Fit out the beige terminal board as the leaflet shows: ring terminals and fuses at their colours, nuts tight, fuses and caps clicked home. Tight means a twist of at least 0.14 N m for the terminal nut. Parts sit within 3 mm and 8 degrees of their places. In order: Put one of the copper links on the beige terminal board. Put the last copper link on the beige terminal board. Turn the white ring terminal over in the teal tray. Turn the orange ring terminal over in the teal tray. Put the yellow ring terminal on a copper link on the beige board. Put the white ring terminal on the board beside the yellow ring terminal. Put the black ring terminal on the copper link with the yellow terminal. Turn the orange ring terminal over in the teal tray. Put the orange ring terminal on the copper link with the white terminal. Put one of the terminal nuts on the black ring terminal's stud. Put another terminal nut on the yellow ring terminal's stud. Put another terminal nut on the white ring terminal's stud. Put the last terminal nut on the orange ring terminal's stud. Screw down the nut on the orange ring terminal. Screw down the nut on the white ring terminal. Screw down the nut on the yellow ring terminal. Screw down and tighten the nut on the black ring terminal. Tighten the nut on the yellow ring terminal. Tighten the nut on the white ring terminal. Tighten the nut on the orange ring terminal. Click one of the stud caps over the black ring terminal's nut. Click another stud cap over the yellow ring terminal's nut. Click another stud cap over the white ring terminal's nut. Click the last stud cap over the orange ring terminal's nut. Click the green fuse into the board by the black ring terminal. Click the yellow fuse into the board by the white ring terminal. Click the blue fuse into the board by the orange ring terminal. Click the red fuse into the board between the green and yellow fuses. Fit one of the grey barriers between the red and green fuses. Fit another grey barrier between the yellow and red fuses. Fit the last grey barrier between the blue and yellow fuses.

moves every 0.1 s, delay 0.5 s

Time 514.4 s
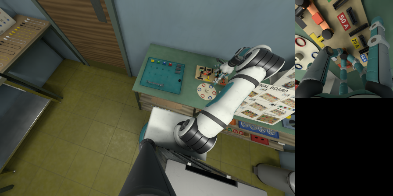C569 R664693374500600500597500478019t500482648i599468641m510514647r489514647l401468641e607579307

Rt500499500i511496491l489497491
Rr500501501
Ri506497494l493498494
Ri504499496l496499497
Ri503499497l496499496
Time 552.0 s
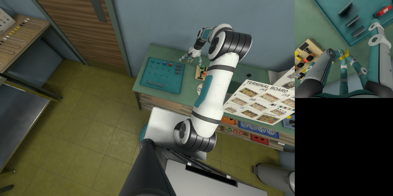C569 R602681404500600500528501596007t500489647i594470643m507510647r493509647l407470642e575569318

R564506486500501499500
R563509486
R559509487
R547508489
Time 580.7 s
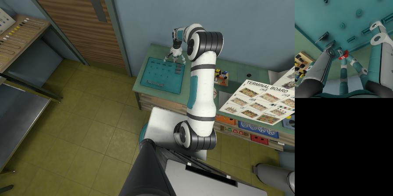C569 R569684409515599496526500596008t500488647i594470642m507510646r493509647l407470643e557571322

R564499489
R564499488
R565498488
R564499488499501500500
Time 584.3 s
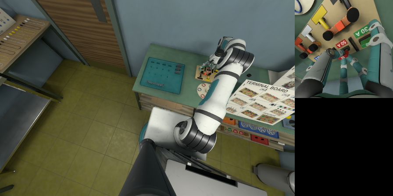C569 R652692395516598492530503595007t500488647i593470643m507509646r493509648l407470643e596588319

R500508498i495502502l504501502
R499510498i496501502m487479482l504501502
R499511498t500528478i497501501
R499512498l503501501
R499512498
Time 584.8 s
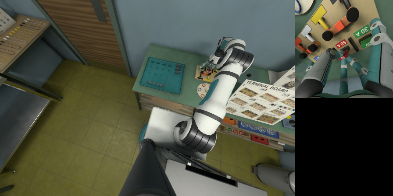C569 R652692395517598492530503595005t500490646i595469642m506508646r494508647l405469642e596588319

Rm485480482r516478480
hold
hold
R499505498
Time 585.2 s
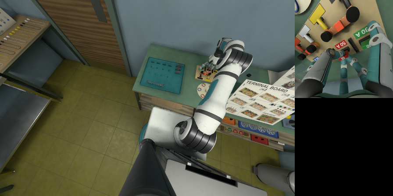C569 R652694396517598492530502595004t500490646i590471644m506508645r494508647l409470644e596589320

R499502498
R499500498
R499497498
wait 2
Rt500522484m489484487r513482485
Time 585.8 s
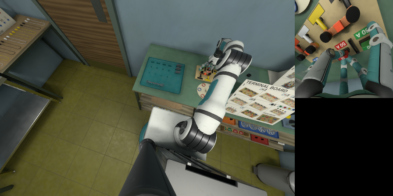C569 R652694396517598492530502595004t500490646i589471645m506508645r494508646l411471645e596590320

Rt500508496m496494496r505493496
Rt500499500m500500499r499500500
Rm500500499
Rt500500499m500500499r500500499
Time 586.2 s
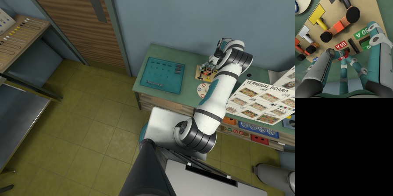C569 R651694395516598492530503595004t500490646i589471645m506509645r494508647l411471645e596589319

Rt500500499r500500499
Rt500498499i502500499m501502500r499502499l498499499
Rt500496499m503503500r497503499
Rt500496500m503503500r497503499
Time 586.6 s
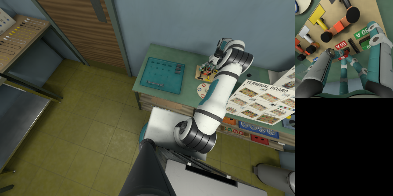C569 R651694395516598492530503595008t500488647i589471645m507510646r493510648l411471645e596589319

Rt500498500i502499499m502501500l498500499
Rt500499501i511496494l489497494
Ri515495491m500500501l487496492
Rt500499501l487496492
Ri511496492l489496492
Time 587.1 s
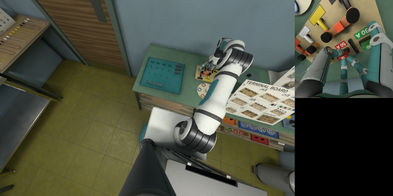C569 R651694395516598492530503595014t500485645i591471644m509513646r491512646l409470644e596589319

Ri508497493l491497493
R500497499t500498500i506498495m501502500r499501501l493498494
R498487499500501500500t500496500m502503500r498503501
R493478498501504500500i504499497l498499498
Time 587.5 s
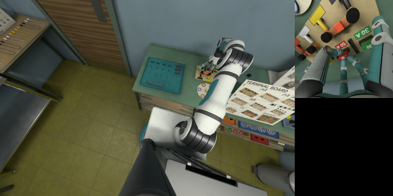C569 R651694395516598492530503595018t500483646i602467638m510514646r490514646l399468638e596589319

R475478496503513501500i502499498m502502500r499502500
R457483494505522501500
R446488493506529501500
R442491492506531501500
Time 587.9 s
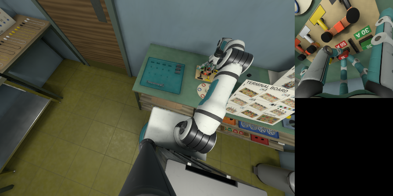C569 R651693395516598492530503595020t500482647i610464632m510514647r489515646l389464631e596589319

R441495492505532502500
R441498492505532503500
R441500492504533503500
R442499492504533503500
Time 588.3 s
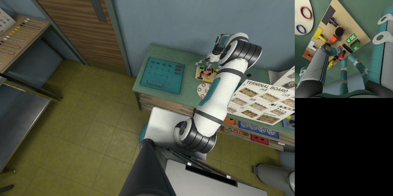C569 R638685394514599494551498586026t500479647i612463629m512517646r488517647l388463629e591577317

R442499492504532503500
R442499492503532503500
R443499492503532504500
R447499492503530504500
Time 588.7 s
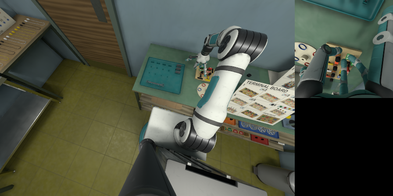C569 R613684391509600496585494552026t500479647i613463629m512517647r488517647l388463629e580565314

R458499493502524503500
R471499495501517502500
R485499497
R496499499500502501500
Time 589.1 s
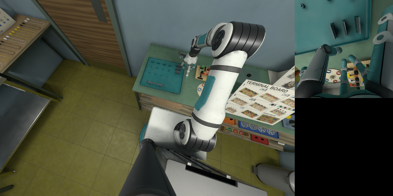C569 R587684388504600498600496506026t500479647i613463629m512517647r488517647l388463629e570558311

hold
hold
hold
hold
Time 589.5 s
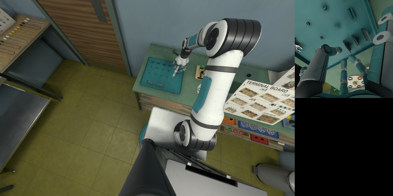C569 R571684386501600500597499474026t500479647i613463629m512517647r488517647l388463629e562554309

R501499498
hold
hold
R501499499
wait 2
R502499499500501500500
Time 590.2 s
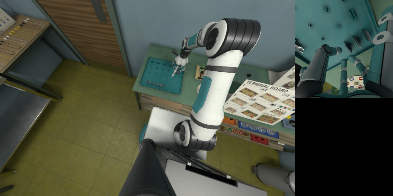C569 R570684386501600500596500474026t500479647i613463629m512517647r488517647l388463629e562554309

R502499499500502501500
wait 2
R502510502
R504521506
R504525506
R502520503
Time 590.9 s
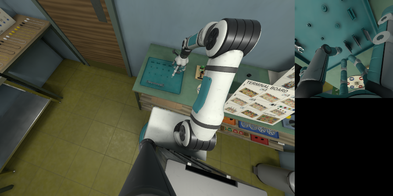C569 R571684386500600500596500472026t500479647i613463629m512517647r488517647l388463629e562554309

R501513500
R500508499
hold
hold
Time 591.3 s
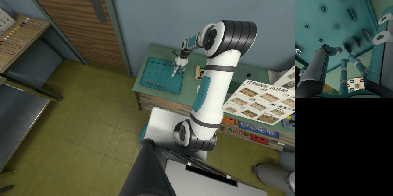C569 R572688387500600500596500472026t500479647i613463629m512517647r488517647l388463629e563557312

hold
R501499499
Rt500502500m499499500r501498500
Rt500505500m497496500r503496500
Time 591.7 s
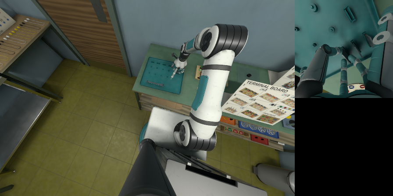C569 R572695388500600500596500472026t500479647i613463629m512517647r488517647l388463629e563561315

Rt500505500r503496500
Rt500505500m497496500r503495500
Rt500505500m497496500r503495500
Rt500505500m497496500r503495500
Rt500501500m496496500r504495500
Rt500503498m498498498r502498498
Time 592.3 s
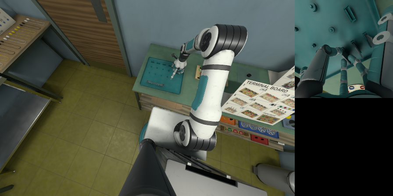C569 R572696388500600500596500472023t500481647i613463629m512516647r489516647l388463629e563562316

Rt500505497i498501502m497497497r503497497l504501504
Rt500506497i495502504l506502505
Ri494502505l506502505
Rt500504498i494502505r503498498l505502504
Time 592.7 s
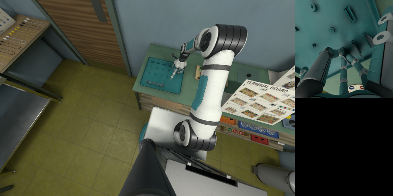C569 R572696388500600500596500472012t500486647i613463629m509512647r492511648l388463629e563562316

Ri494502505l506502505
Ri494502505l506502504
hold
R501498499
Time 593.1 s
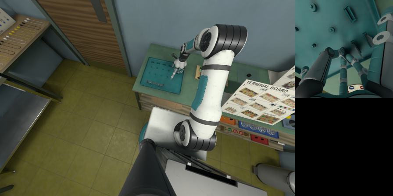C569 R572696388500600500596500472009t500487646i611464631m508510647r492509647l390464632e563562316

R501495499i500500499r504498498l503501502
R501490499
R500485499t500502499i500500499m497498498
R500481498i497501502
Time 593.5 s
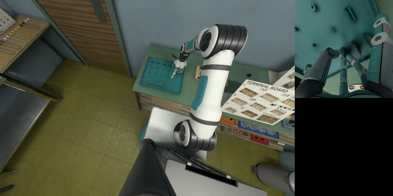C569 R572695388500600500596500472009t500488646i603466637m508510646r492509647l397467638e563562316

R500480498
R501482499
R501489499
hold
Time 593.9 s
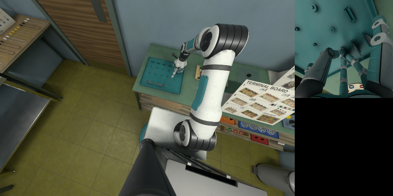C569 R572694388500600500596500472009t500488646i601467639m508510646r492509647l401468640e563560315

hold
R514495500501491499500
R530489501501481499500
R545487502502473499500
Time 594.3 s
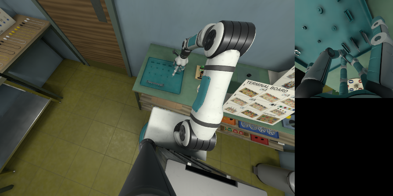C569 R572686388500600500596500472009t500488646i598468640m508510646r492509647l402468641e563556311

R554488502502468499500m496499499r504498498
R558492503502465498500
R559497503502464497500
R559499503502464497500m496498498
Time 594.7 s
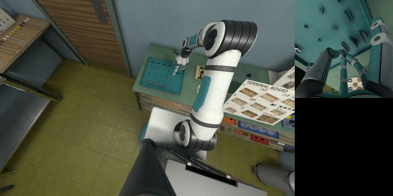C569 R576684389501600501598500481009t500488646i598468641m508510646r492509647l402468641e565555310

R560499503502464497500
R560499503502464496500r505498498
R559500502501464495500
R557501502501464495500
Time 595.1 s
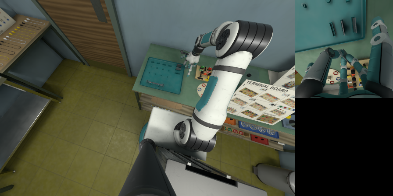C569 R595680390501600503598498522009t500488646i598468641m508511647r493509647l402468641e573556309

R551503503501468496500m495498498
R533511501501480497500r505498497
R514518500501491498500
R502513499
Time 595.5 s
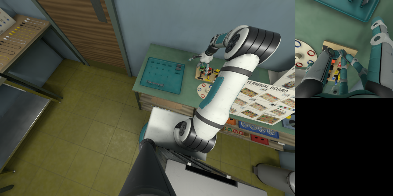C569 R621680392502600507572493569009t500488646i598468641m508510647r493509647l402468641e584562310

hold
hold
hold
hold
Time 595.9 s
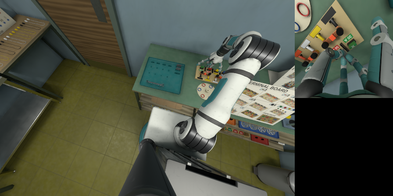C569 R642683393504599510536490593009t500488646i598468641m508510647r493510647l402468641e593570311

Rm495498497
hold
R499499500
Rt500501499
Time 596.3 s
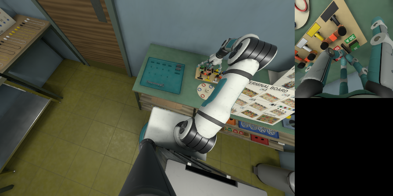C569 R642686393505599510534489593009t500488646i598468641m508510647r493510646l402468641e594571311

hold
hold
R500505497503498500500
R500510496506496499500
R501510496
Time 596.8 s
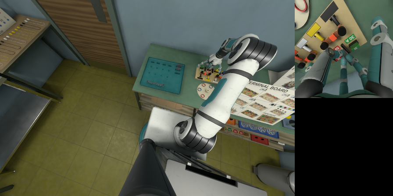C569 R642686393505599510534489593008t500488646i598468641m508510646r493510646l402468641e594571311

R501506498
R500504499
R499503499
R499502497
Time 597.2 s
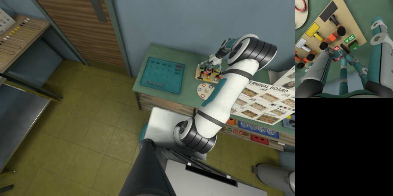C569 R642687393505599512533487594009t500488646i598468641m508510646r493509646l403468641e594571311

R499502495
R499501494
R499501494
hold
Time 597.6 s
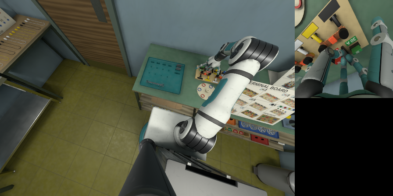C569 R642691393505599515530484594009t500488646i598468641m508510646r493509646l402468641e595571311

hold
R499503497
R499504497
R500504498498501503500
